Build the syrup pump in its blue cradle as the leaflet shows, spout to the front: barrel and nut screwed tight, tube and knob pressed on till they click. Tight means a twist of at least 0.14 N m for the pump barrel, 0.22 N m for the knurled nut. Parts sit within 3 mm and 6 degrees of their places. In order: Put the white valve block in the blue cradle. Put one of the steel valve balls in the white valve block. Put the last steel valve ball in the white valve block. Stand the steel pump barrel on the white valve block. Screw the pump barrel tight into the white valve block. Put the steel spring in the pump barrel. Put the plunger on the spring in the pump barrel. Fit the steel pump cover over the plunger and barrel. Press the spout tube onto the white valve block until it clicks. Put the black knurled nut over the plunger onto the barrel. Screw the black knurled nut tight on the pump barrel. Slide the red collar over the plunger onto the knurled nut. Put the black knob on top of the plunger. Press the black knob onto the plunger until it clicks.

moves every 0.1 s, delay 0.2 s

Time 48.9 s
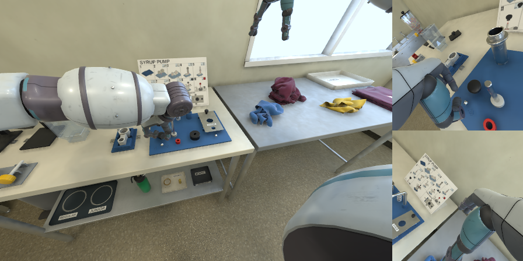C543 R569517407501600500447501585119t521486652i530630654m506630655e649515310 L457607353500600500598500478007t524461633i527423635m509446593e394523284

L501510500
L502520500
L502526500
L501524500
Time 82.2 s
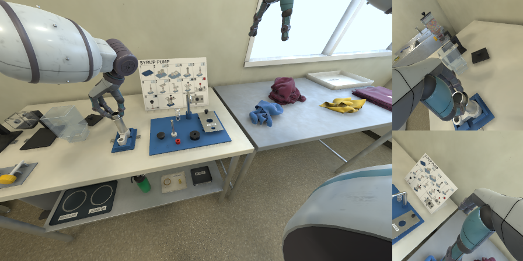C543 R569517407501600500447501585119t521486652i530630654m506630655e649515310 L407584372500600500600500498027t521468653i534423654m509420654e390499274

L500500500501557499500i499508498m500506498
L500500500501556499500t501485496i499507498e462510456
L500500500501550499500e471509464
L500500500501542498500e479508473
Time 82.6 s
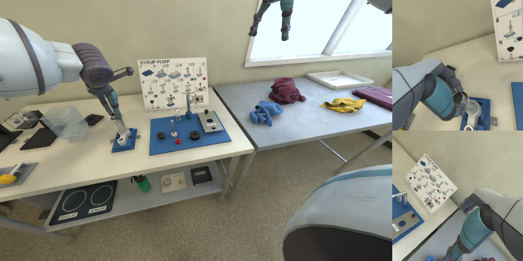C543 R569517407501600500447501585119t521486652i530630654m506630655e649515310 L408584372499600499566500425027t521469653i533423654m510420654e374497257

L500500500501538498500
L500500500501536498500e484518484
L499500500501533498500
L499499501501531499500
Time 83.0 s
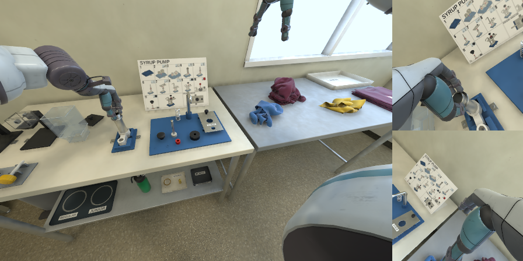C543 R569517407501600500447501585119t521486652i530630654m506630655e649515310 L408584372499600499511499401027t521469653i533423654m510420654e365501245

L500500501500532499500e486547497
Re500500500 L501499501500533499500e488564503
L500500500500535498500t502486497e494571510
L499499500500536498500e503567517
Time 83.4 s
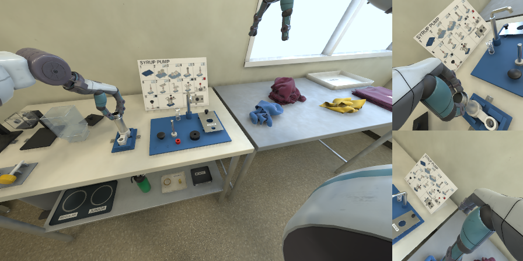C543 R569517407501600500447501585119t521486652i530630654m506630655e649515310 L408584372499600500465499406027t521469653i533423654m510420654e359513243

L499499500500539499500e513566525
L500499500500544500500e526563539
L501500499499539499500
L501500500499522499500t500486497m499506498e517516522
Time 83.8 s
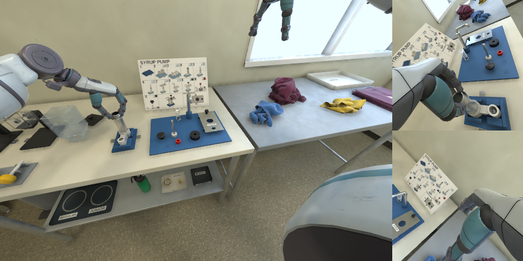C543 R569517407501600500447501585119t521486652i530630654m506630655e649515310 L408584371499600501422500438027t522469653i533423654m510420654e360541249

hold
hold
L500499499
hold
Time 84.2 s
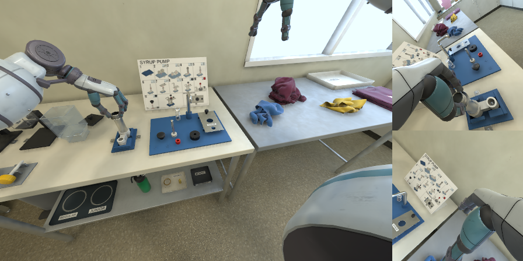C543 R569517407501600499447501585119t521486652i530630654m506630655e649515310 L408584371500600500408500462027t522469653i533423654m509420654e367552258

hold
L501499500
hold
hold
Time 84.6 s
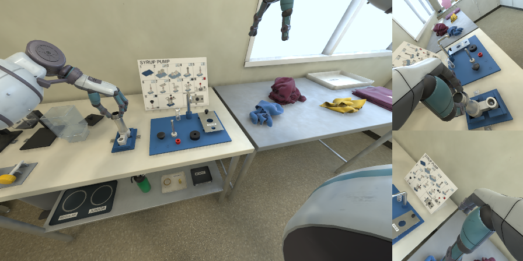C543 R569517407501600500447501585119t521486652i530630654m506630655e649515310 L408584371500600500408500462027t522469653i533423654m509420654e367552258

Lt500489498i499506499m500505499
L500500500500499500500t500496499i500502499m500502499
L500500500500497500500t500501500i500500499m500499500
L500500500499493500500i500499500
L500500501499479500500m500499500e488493484
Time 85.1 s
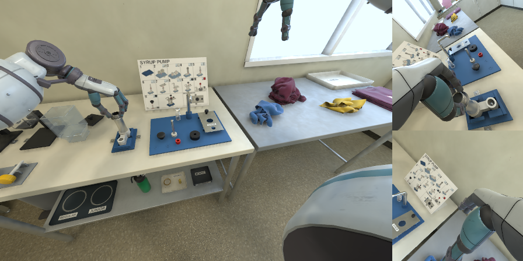C543 R569517407501600500447501585119t521486652i530630654m506630655e649515310 L408584371500600500408500461028t522470653i534422655m509420654e367552258

L500500501500465500500t500501500i500499500m500499500
L500500499501459500500t500502500i500498500m500497500e479489469
L500500499501459500500t501503500i499497500m500497500
L500500500501461500500m500497500
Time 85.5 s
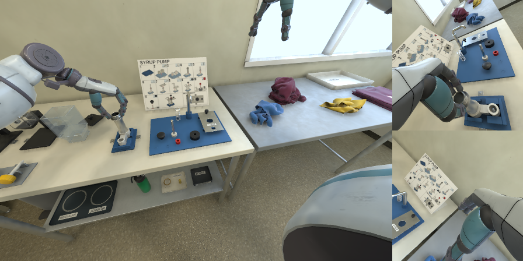C543 R569517407501600499447501585119t521486652i530630654m506630655e649515310 L408585372500600499433499426033t521472653i534420654m509418654e361549249

L500501501501462500500t500501500i500496500m500497500e491480486
L500500501501462500500t499498500i500496500
L500499500501461500500t499497500e499481499
L500500500500460500500i500498500
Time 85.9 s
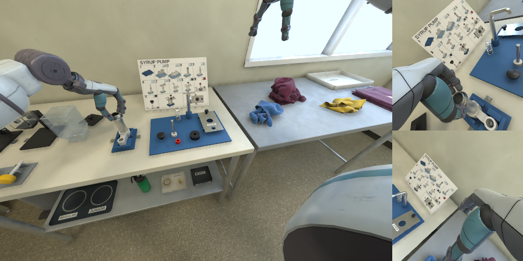C543 R569517407501600499447501585119t521486652i530630654m506630655e649515310 L408585372500600499476499403038t522474653i533416655m509414654e357544244

L500500501500458501500
L499501501500455501500e513490523
L500501501500452502500
L499500501499446502500t500499500e526490539
